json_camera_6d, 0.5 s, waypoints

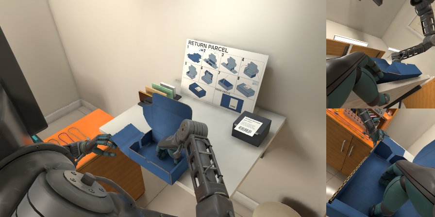R 22 204 895, 8 81 59, -75 -34 56, 58, tips 17 10 125, 21 83 125, 4 84 125, -13 83 122. L -219 185 1015, 95 29 -9, -17 76 63, 41, tips 15 -19 124, 21 -75 125, 4 -74 125, -12 -76 121. Base. Camera 1525, -8 -81 -58
{"right": {"position": [0.022, 0.204, 0.895], "rotation": [-0.652, 0.486, -0.583, -0.755, -0.336, 0.564], "gripper": 0.058, "thumb": [0.017, 0.010, 0.125], "index": [0.021, 0.083, 0.125], "middle": [0.004, 0.084, 0.125], "ring": [-0.013, 0.083, 0.122]}, "left": {"position": [-0.219, 0.185, 1.015], "rotation": [-0.255, 0.584, -0.771, -0.173, 0.757, 0.631], "gripper": 0.041, "thumb": [0.015, -0.019, 0.124], "index": [0.021, -0.075, 0.125], "middle": [0.004, -0.074, 0.125], "ring": [-0.012, -0.076, 0.121]}, "base": [0.000, 0.000, 0.000]}

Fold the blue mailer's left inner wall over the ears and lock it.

{"right": {"position": [0.023, 0.221, 0.904], "rotation": [-0.647, 0.486, -0.587, -0.758, -0.329, 0.563], "gripper": 0.055, "thumb": [0.005, 0.016, 0.124], "index": [0.021, 0.087, 0.126], "middle": [0.003, 0.086, 0.127], "ring": [-0.013, 0.084, 0.122]}, "left": {"position": [-0.217, 0.140, 0.972], "rotation": [-0.336, 0.583, -0.740, -0.303, 0.677, 0.671], "gripper": 0.041, "thumb": [0.015, -0.019, 0.124], "index": [0.021, -0.075, 0.125], "middle": [0.003, -0.076, 0.125], "ring": [-0.012, -0.076, 0.121]}, "base": [0.000, 0.000, 0.000]}
